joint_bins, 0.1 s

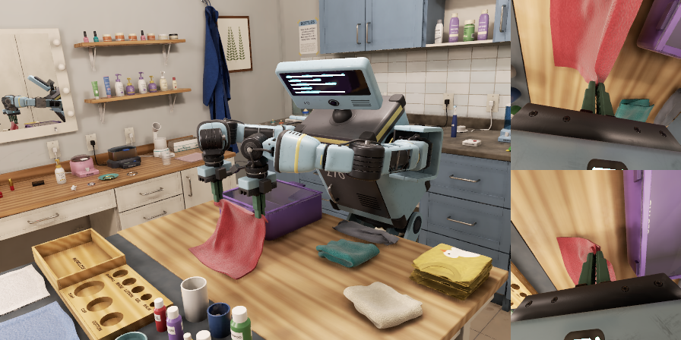R joints 132 34 -92 85 -80 96 -38, 571 -191 159, -1 0 -100, -100 2 1, 4. L joints 129 10 -86 71 96 -97 -29, 574 31 160, 1 0 -100, -100 1 -1, 4. Torso joints 363. Base. Camera 1298 904 619, -61 -74 -27, -76 65 -7

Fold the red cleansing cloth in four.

129 128 128 128 129 129 128 5 129 129 129 128 129 127 128 4 128 128 128 128
